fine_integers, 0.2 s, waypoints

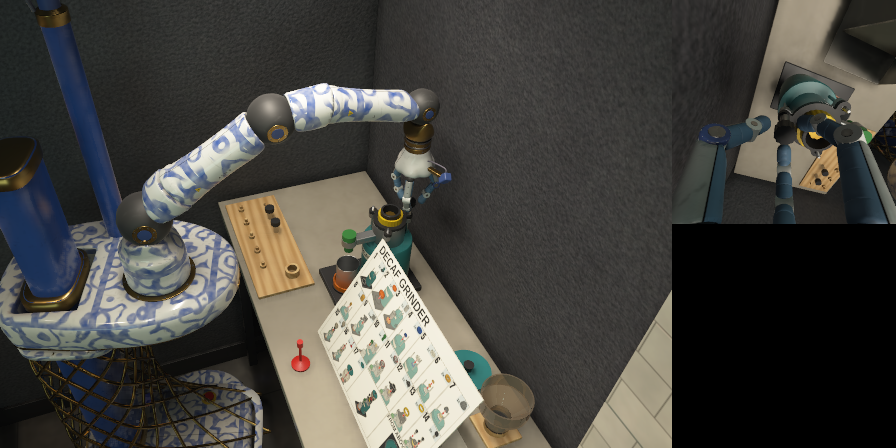R 642 137 1055, 1 -1 -100, -99 -12 -1, 36, tips 0 -26 146, 22 12 147, -23 13 147. Base. Camera 376 -935 1957, 6 74 -67, 100 -6 2
64160,13716,105451,23480,-20817,243,3568,0,-2583,14633,2236,1247,14676,-2256,1310,14681,0,0,0

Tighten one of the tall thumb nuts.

64142,13729,105467,23429,-20915,258,2326,0,-2019,14731,1549,882,14684,-1568,897,14691,-27,67,1
